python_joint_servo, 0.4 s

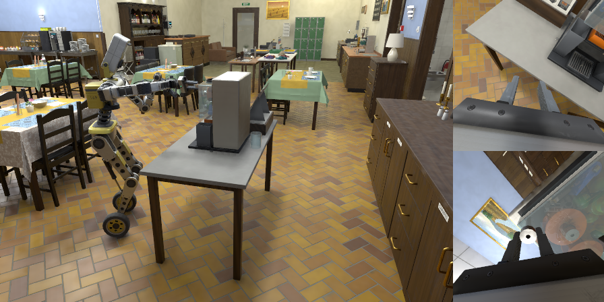R joints 101 27 -99 93 9 -88 -148, 651 -169 453, 92 -39 0, 18 43 -89, 31. L joints 31 21 4 125 24 -115 10, 481 289 286, 64 0 -77, -1 -100 0, 39. Torso joints 408. Base. Camera 602 -2385 856, 11 92 -38, 99 -12 0
right.servo_j([1.763, 0.472, -1.724, 1.622, 0.162, -1.531, -2.585])
right.gripper.move(0.031)
left.servo_j([0.548, 0.360, 0.061, 2.179, 0.411, -2.010, 0.169])
left.gripper.move(0.039)
torso.move(0.408)
base.move(0.000, 0.000, 0.000)

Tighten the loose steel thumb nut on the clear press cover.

right.servo_j([1.556, 0.482, -1.449, 1.628, -0.002, -1.539, -1.856])
right.gripper.move(0.000)
left.servo_j([0.549, 0.360, 0.061, 2.177, 0.410, -2.010, 0.169])
